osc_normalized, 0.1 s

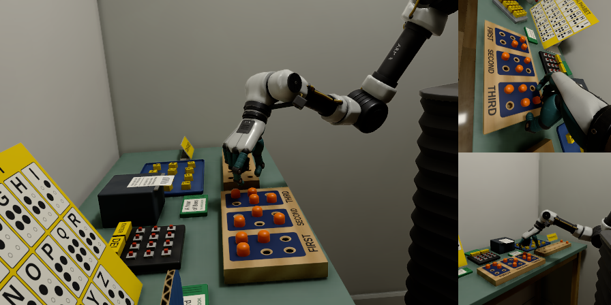R 502 -303 69, 0 0 -100, 91 40 0, 37, tips 15 11 113, 15 83 114, 7 43 73, -9 39 63, -21 39 58. Base. Camera 945 370 365, -49 -83 -27, -85 52 -6

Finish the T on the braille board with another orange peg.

[0.038, -0.086, 0.097, 0.000, 0.000, 0.000, 0.22, 0.000, 0.000, 0.000, 0.000, 0.000, 0.000, 0.000, 0.000, 0.000, 0.000, -0.001, 0.009, 0.000, 0.000, 0.000, 0.000, 0.000, 0.000]
